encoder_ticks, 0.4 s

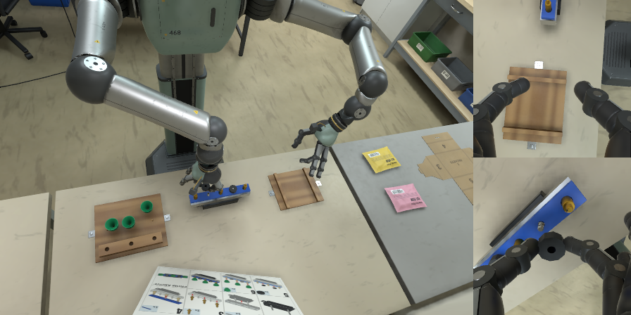R joints 93 10 -111 86 -70 5 -66, 530 -23 130, 0 0 -100, -62 -79 0, 22, tips 0 -22 144, 23 77 145, 0 18 146, -23 78 145. L joints 74 70 -73 98 -74 22 121, 513 314 233, 5 -53 -85, -100 -2 -5, 46, tips 0 32 145, 23 -103 129, 0 -31 147, -23 -102 129. Torso joints 863. Base. Camera 910 -149 972, -47 27 -84, 27 95 15
3110,2165,784,3023,1253,2102,1293,22,0,-22,144,23,77,145,0,18,146,-23,78,145,2889,2847,1218,3166,1204,2293,3419,46,0,32,145,23,-103,129,0,-31,147,-23,-102,129,863,0,0,2048

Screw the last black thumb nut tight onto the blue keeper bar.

3098,2141,786,3000,1260,2095,1302,8,0,-10,140,23,77,146,0,0,139,-23,78,145,2890,2847,1219,3168,1203,2293,3421,46,0,33,145,23,-102,129,0,-32,147,-23,-102,129,862,0,0,2048
